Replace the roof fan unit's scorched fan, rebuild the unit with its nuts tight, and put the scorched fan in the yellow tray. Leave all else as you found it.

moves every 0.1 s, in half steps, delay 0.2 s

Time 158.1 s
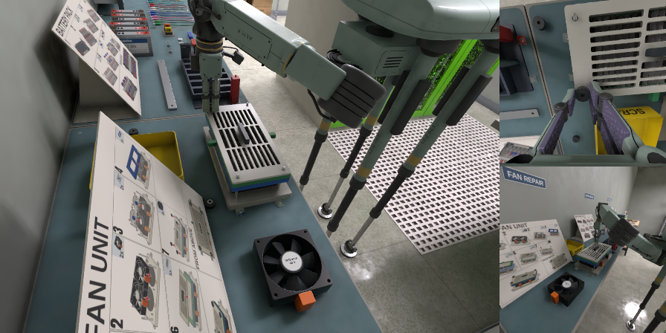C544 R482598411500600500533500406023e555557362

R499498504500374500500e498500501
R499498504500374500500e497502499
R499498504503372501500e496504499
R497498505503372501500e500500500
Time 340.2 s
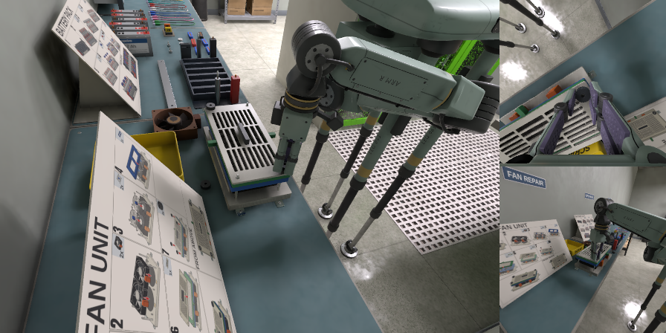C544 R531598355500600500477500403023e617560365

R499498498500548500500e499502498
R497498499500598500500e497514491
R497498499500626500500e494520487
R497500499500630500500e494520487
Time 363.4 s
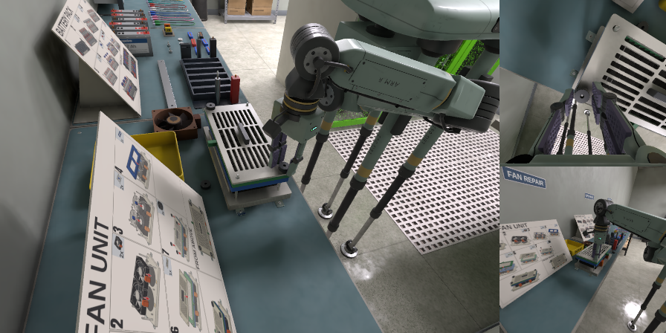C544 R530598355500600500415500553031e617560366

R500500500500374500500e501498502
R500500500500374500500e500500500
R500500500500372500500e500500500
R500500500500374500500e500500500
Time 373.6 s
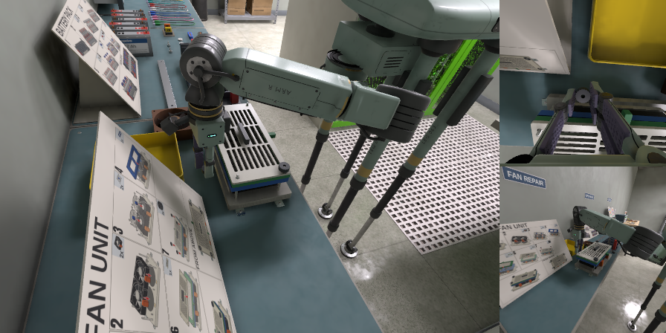C544 R488602356500600500456500590024e576559357

R519464487500388500500e511494503
R524468484500386500500e515498501
R528470482500386500500e519502500
R530474484500388500500e520508496
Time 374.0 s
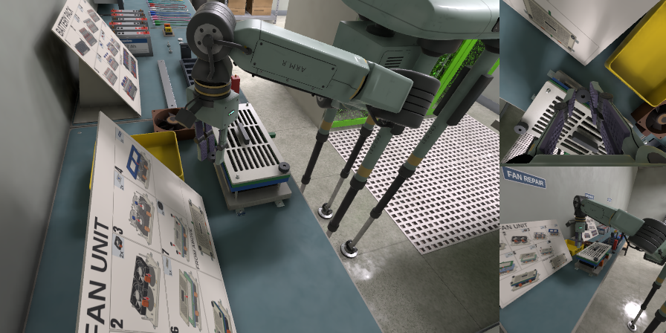C544 R492593353500600500407500536023e579555359

R534482480500388500500e522510495
R537490477502388499500e527506498
R539496477502386499500e532506500
R535504480500390500500e528510497
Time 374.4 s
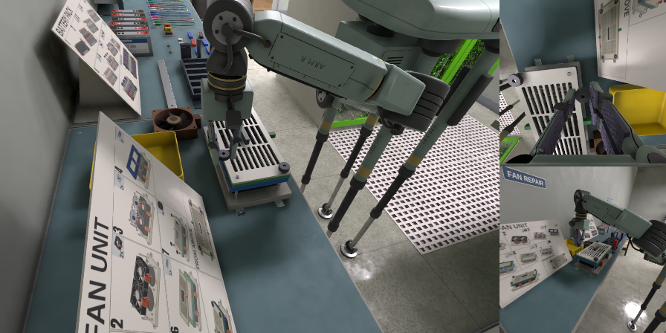C544 R498589350500600500409500460023e584556358

R525518486499402498500e525506500
R514524491499418498500e516506499
R507524496500432500500e512506498
R504520499500454500500
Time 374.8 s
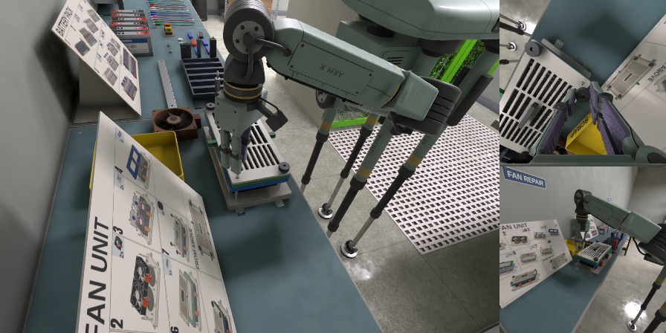C544 R504591346500600500457500410023e589558358

R502516499500476500500
R500512500
hold
R500502500
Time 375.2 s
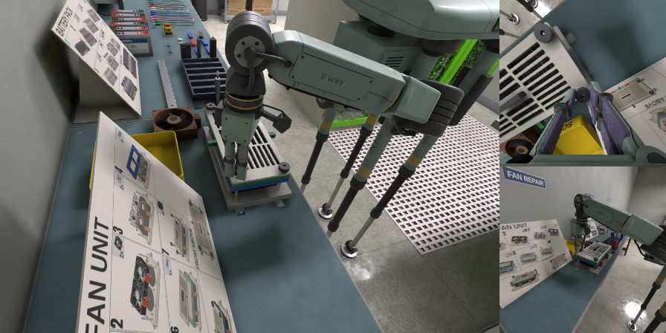C544 R504595346500600500477500403023e590559358

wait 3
R502502499
R504502499
R504504499
R500506500
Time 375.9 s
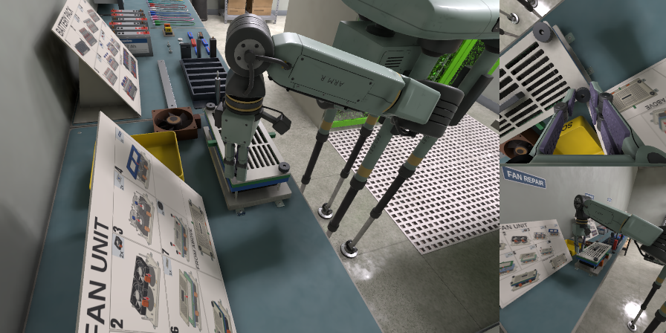C544 R505595346500600500477500403023e591559358

R500508500
hold
R500502500
hold
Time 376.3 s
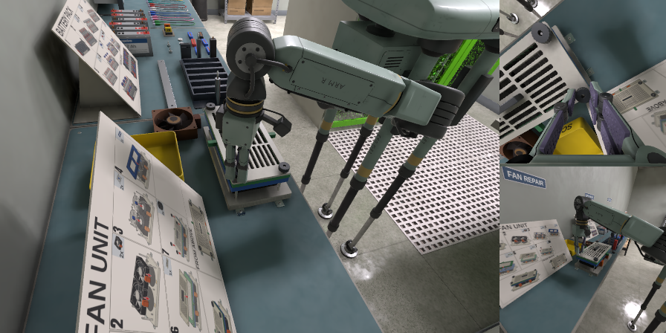C544 R505597346500600500477500403023e591559357

hold
R498500501500548500500
R496500501500598500500
R496500501500626500500e487528487
R496500501500626500500e496514495
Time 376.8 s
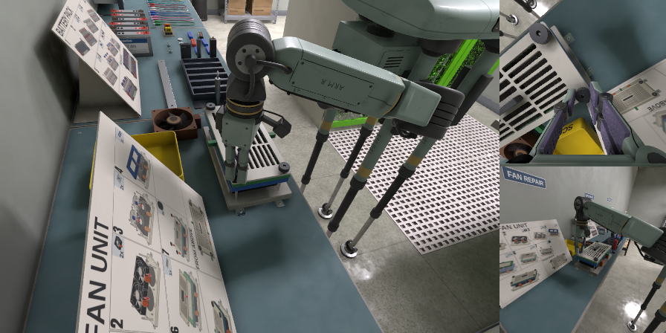C544 R505597346500600500456500410023e590562356

R496500501501628502500
R496500501501628502500e500500500
R496502499501628502500e500500500
R496500501501628502500e503490503
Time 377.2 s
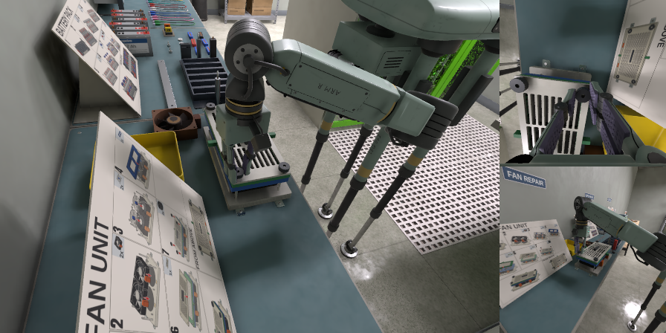C544 R505597346500600500403500477023e589565355

R496500501500628500500
R496500501501628502500e503498501
R496502501501626502500
R496500501501628502500e503494503
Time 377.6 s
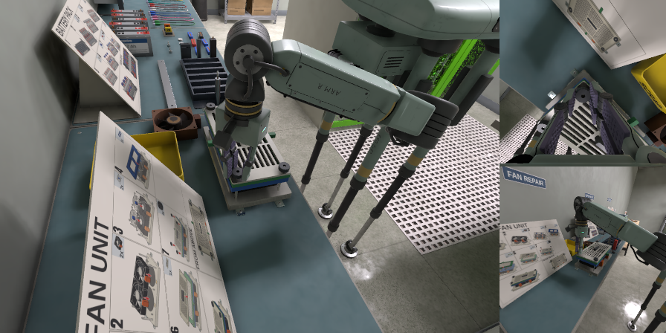C544 R505597346501600499421501561023e589564355

R496500501500628500500e498498501
R499500503500626500500e501490504
R499502503500626500500e499504498
R498500501500626500500e500500500
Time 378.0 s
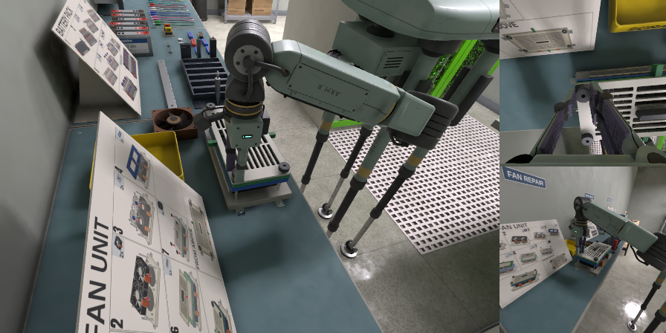C544 R504597346500600500498500600023e590564356

R498500501500628500500e497502499
R498500501500628500500e501496502
R498500501500626500500e500500500
R498500501500628500500e499504498
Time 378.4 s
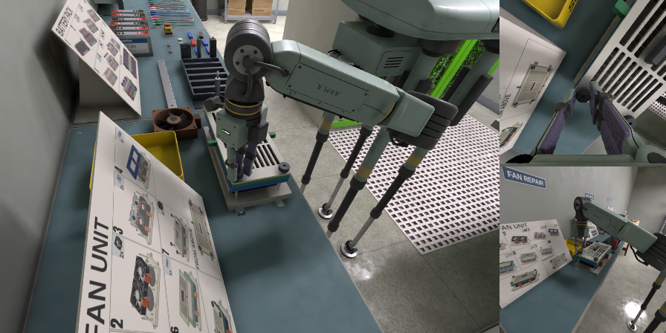C544 R504597346500600500577500564023e590564355

R498500501500628500500e500500500
R498500501500628500500e500500500
R498500501500626500500e501496502
R498500501500626500500
